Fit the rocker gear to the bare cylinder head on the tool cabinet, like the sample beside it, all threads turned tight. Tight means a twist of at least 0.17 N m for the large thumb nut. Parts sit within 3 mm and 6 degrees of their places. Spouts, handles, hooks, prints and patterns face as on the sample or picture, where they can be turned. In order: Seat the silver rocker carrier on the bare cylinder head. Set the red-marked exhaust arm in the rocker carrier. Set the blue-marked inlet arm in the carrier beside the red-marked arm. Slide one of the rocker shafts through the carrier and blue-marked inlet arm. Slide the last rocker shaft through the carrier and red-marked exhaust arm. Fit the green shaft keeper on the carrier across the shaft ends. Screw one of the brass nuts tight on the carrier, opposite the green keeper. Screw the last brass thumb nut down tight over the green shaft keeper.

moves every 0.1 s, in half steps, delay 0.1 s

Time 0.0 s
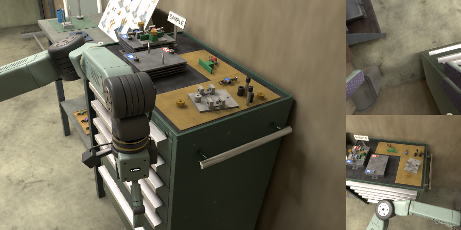C535 R488630363500600500472500596120e444589439

hold
R494486506500494500500
R489466516500484500500
R483448527500472500500
R479438531500464500500
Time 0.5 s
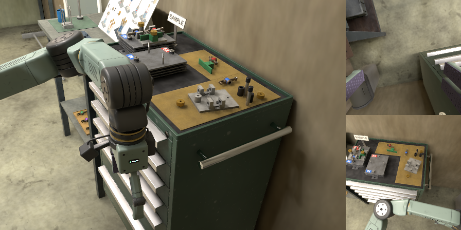C535 R485624366500600500461500592120e442585442

R477434533500460500500
R477438531500462500500
R479446527500468502500
R485456523500476502500
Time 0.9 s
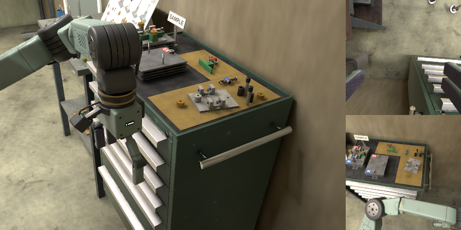C535 R480610373500600500437500578120e436577447

R491472514500488500500
hold
hold
hold
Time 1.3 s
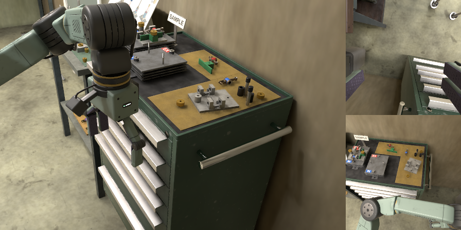C535 R479606375501600500433501574120e435575448

hold
B501500501
B506498505
B516495513
B527492522
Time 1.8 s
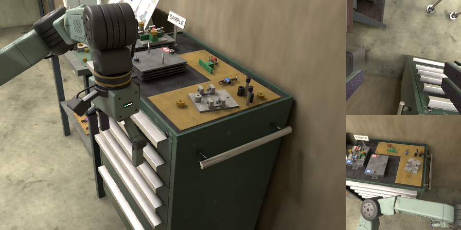C535 R481606376501600500432501574120e437575450

B538490531
B547488538
B554486543
B558485547
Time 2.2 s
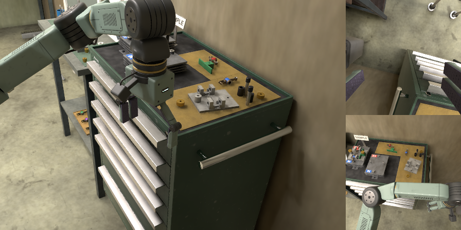C535 R501606395501600500425501566120e451575465

B561484549
B564484552
B563484551
B561485550
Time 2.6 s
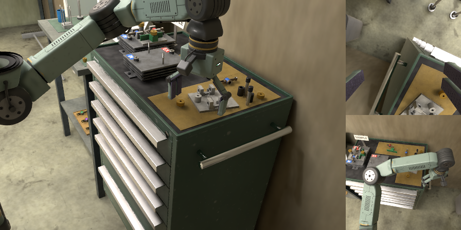C535 R529607426500600500416500554120e469575488

B556486546
B551487541
B542489534
B533491528
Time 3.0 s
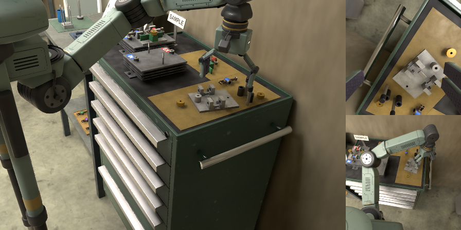C535 R547607455500600500410500544120e478576505

B523493520
B512496510
hold
hold
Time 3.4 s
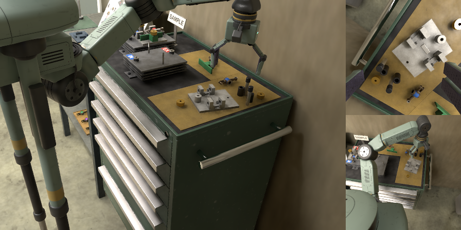C535 R555607470500600500407500538120e483576516

hold
hold
hold
hold
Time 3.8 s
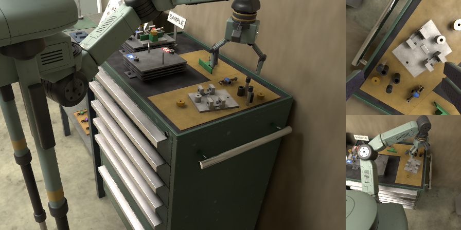C535 R554607469500600500407500538120e482575516

R480508511500484500460
R463516521500464500460
R455516526500452500460
R453516526500446500460
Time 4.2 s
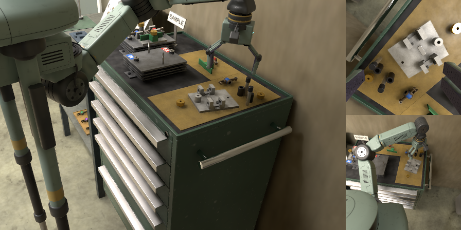C535 R549609473501600500402501521113e475575521

R453518526500446502460e459512536
R453518526498446502464e463520535
R459516522498456500500
R467514517500468500500
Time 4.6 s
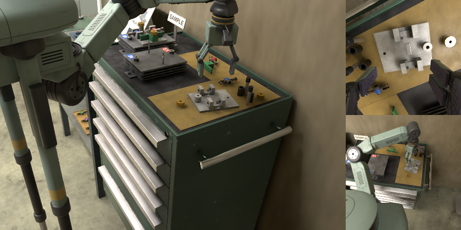C535 R539613478501600500402501480078e466576528

R480506509500484502500
R494502504
hold
hold
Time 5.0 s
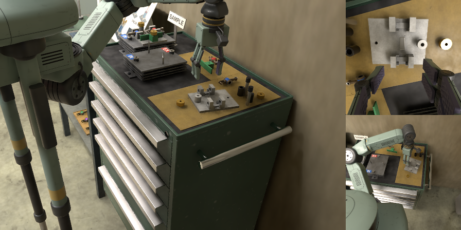C535 R535614480500600500405500470065e463576529

R502512500
R504526500502502500500
R504540500
R502550500
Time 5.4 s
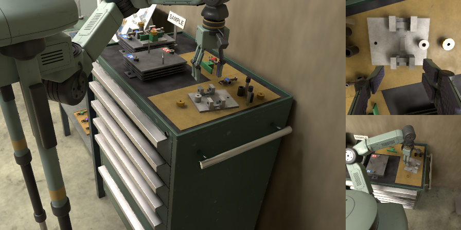C535 R536617480500600500405500470065e463577530

R500554500
R500552500
R500538500
R500524500
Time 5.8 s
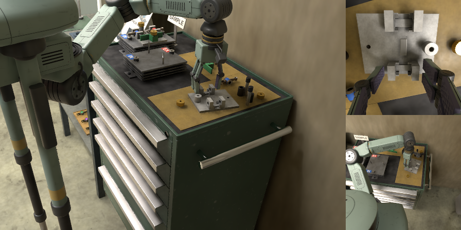C535 R536628480500600501404500471065e464582532

hold
hold
hold
R500504502500500500475
hold
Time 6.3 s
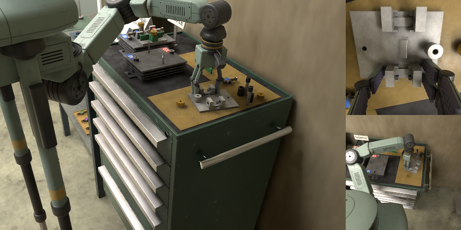C535 R536631480500600500404500471065e464583533

hold
hold
hold
hold
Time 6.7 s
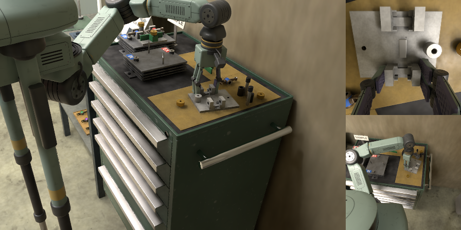C535 R536631480500600500404500471051e464583533

hold
hold
R502496500
R502478500
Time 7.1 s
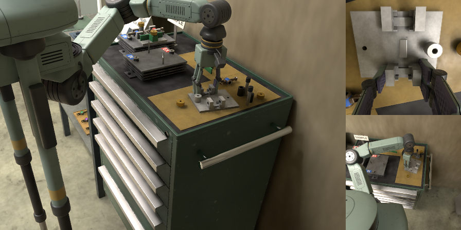C535 R536631480500600500404500471051e464583533

R492454508500510500500
R477440523498526500500
R466440539498540498500
R458448550498552498500
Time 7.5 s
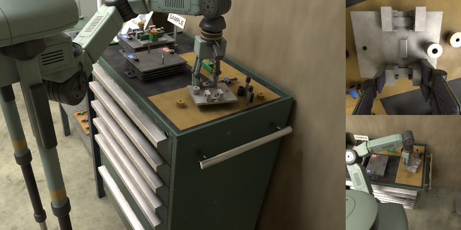C535 R533621483500600500401500484051e459581534

R454458550500556500500
R454462550500556502500
R456466550500558502500e449498514
R456468550498558500500e442490510
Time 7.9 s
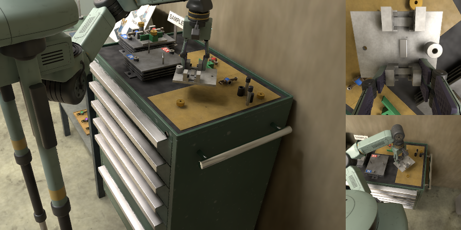C535 R523613495500600500403500526051e449584538

R454468550498558500500e440488508
R452468552500558500500e436484505
R452472554500556502500e438488502
R448476556500554502500e436492501
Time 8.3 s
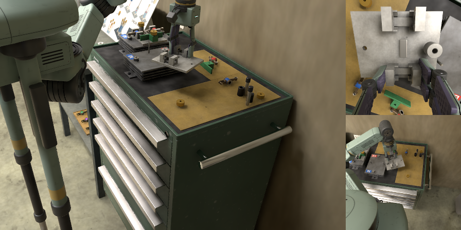C535 R514607505500600500421500561051e439582540

R456488550498544502500e444500502
R467504535498532500500e456506504
R483510519500518500500e474502501
R494506506e490498498
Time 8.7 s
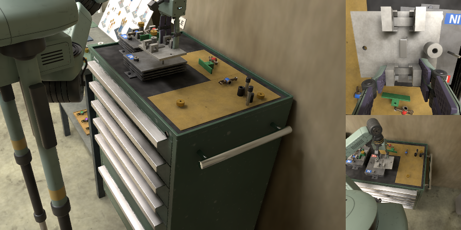C535 R505605515500600499446501584051e427582541

Re500496498
hold
hold
R491498526498500502500e486498499
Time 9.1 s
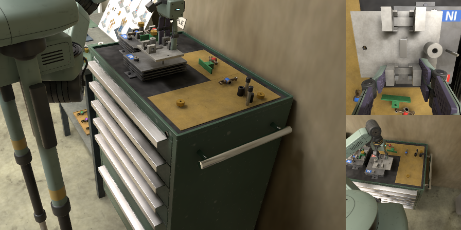C535 R504606516500600500448500586051e425582540

R484500553e466490493
R481500565e464492493
R484500559e476502499
R489502538
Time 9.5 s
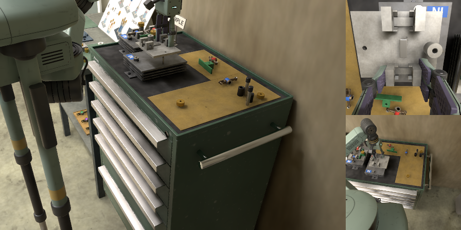C535 R501606527500600499448501586051e419581540

R495504518
R498506506
R500506500
R500508498
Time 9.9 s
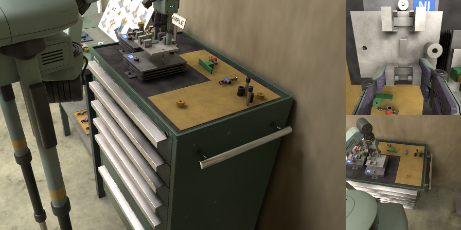C535 R500608531500600500448500586051e418583540

R500506500
R500502500
hold
hold
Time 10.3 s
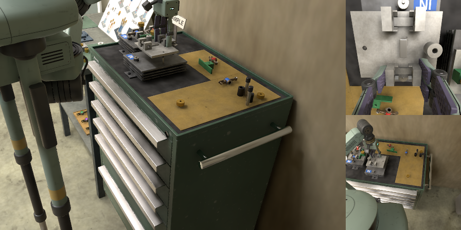C535 R500610531500600500448500586051e417583540

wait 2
R500514500
R500530500
R498538500
R498534500
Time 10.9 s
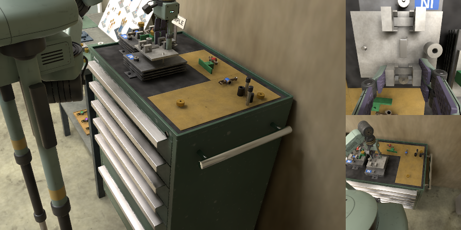C535 R500614531500600500448500585051e416587542

R500522498
R500512498
hold
hold
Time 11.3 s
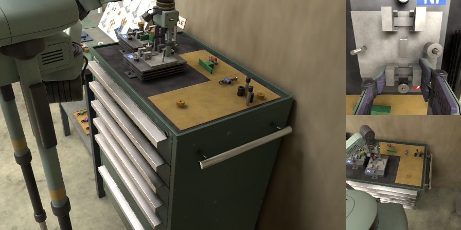C535 R500619531499600500448500586051e416588542

R500502500500500498510
R500502500500500498507
hold
hold
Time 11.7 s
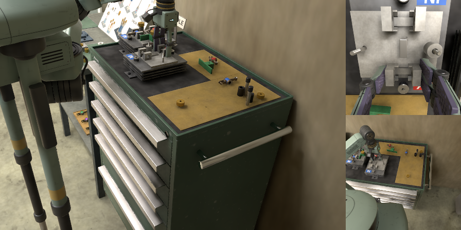C535 R500619531500600500448500586058e416589542

R500498500
R500488500
R500474500
R500466500
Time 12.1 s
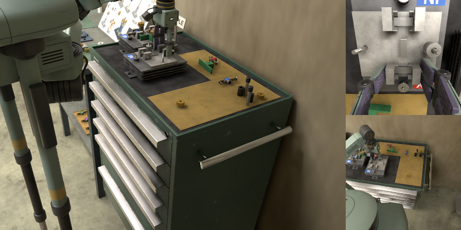C535 R500616531500600500448500586058e416587542

R504466502500496500500
R529474515500480500500
R555484530500464500500
R572500537500454500500e558472492
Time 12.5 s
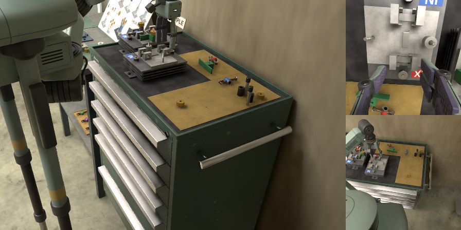C535 R504611533500600499440500580058e419584541

R572512537500448500500
R565518535502446500500
R563522534502444500500
R561522532502444498500
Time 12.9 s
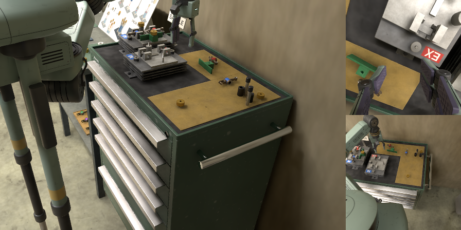C535 R521614541499600499411500546058e435579539

R561522534502444498500
R561524534502446498500
R563526534502446500500
R567530535502446500500
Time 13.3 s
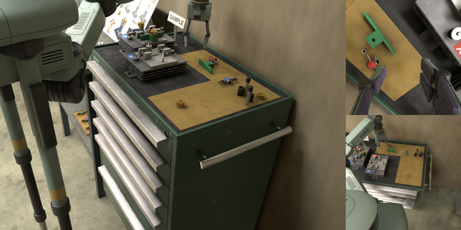C535 R534619549499600499400499506058e448580537

R567532535502450498500
R553532528502460498500
R535528519502474498500
R518518509
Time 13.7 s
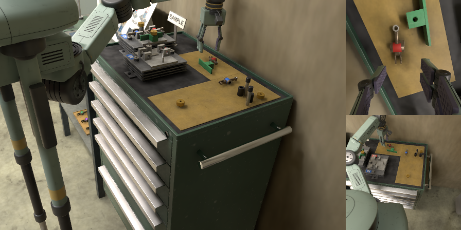C535 R546625554500600500403500477058e460584535

R506508504500496500500
hold
hold
R500516500500502498467
